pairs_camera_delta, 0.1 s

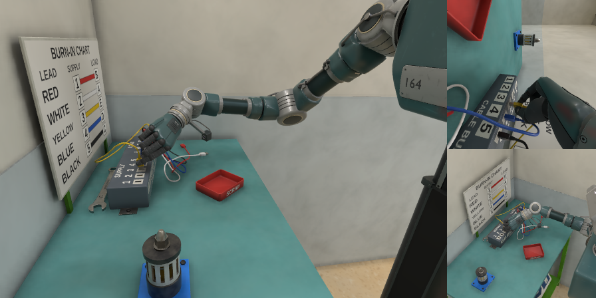R -212 28 653, -78 62 1, 22 29 -93, 0, tips 15 39 124, 16 56 125, 6 45 63, -10 43 56, -22 42 51. Base. Camera 1194, 4 -92 -39

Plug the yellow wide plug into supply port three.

position x=+1 y=+2 z=+1 rotation rx=+0.1 ry=+0.0 rz=-0.1 thumb thumb_x=+4 thumb_y=+25 thumb_z=-11 index index_x=+5 index_y=-26 index_z=-13 middle middle_x=+0 middle_y=+0 middle_z=+0 ring ring_x=+0 ring_y=-1 ring_z=+0 little little_x=+1 little_y=-1 little_z=+1 | base forward=+0 left=+0 turn_left=+0.0
